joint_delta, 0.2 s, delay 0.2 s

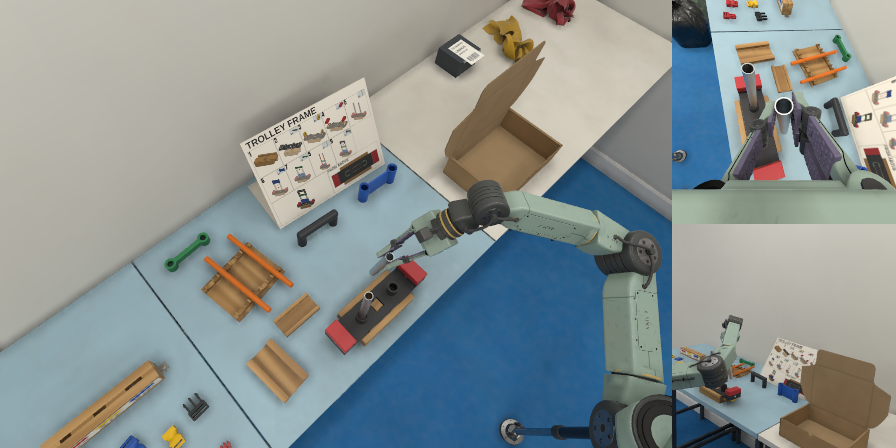R joints 57 100 -71 97 -63 65 -36, 796 89 279, 33 63 -70, 94 -27 20, 19. Torso joints 602. Base. Camera 632 444 1142, 32 -33 -89, -68 -74 3

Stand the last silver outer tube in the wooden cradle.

R543488516503569548553490 B500500500
